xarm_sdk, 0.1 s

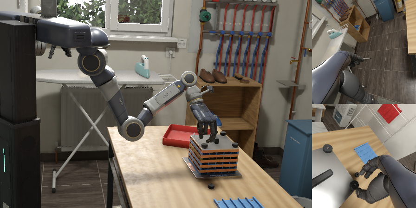R 396 -533 171, 0 0 -100, -20 -98 0, 32, tips 15 24 124, 24 70 125, 6 70 125, -10 40 66, -21 39 59. L 336 358 363, 0 0 -100, -100 0 0, 96, tips 15 12 123, 21 -106 124, 4 -106 125, -13 -107 122, -28 -104 102. Base. Camera -905 -1400 746, 72 63 -28, 67 -74 6
right.set_servo_cartesian([396.3, -533.4, 171.4, 179.8, -0.2, -11.7])
right.set_gripper_position(279)
right.move_thumb(15.1, 23.7, 124.3)
right.move_index(23.7, 70.4, 125.3)
right.move_middle(6.0, 70.2, 125.1)
right.move_ring(-10.1, 40.0, 65.7)
right.move_little(-21.1, 38.8, 59.2)
left.set_servo_cartesian([336.4, 358.1, 363.2, 179.9, -0.1, -90.0])
left.set_gripper_position(850)
left.move_thumb(15.0, 12.0, 123.1)
left.move_index(21.1, -105.7, 124.2)
left.move_middle(4.0, -106.2, 125.3)
left.move_ring(-12.5, -106.9, 121.5)
left.move_little(-28.1, -104.4, 102.2)
base.move(0.0, 0.0, 0.0)

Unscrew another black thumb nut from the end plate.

right.set_servo_cartesian([399.7, -528.3, 165.0, 179.8, -0.1, -15.7])
right.move_thumb(15.2, 23.0, 124.5)
right.move_ring(-10.2, 39.9, 65.7)
right.move_little(-20.9, 38.7, 59.4)
left.set_servo_cartesian([336.0, 357.8, 363.3, 179.9, -0.1, -90.0])
base.move(-0.1, -0.1, 0.0)
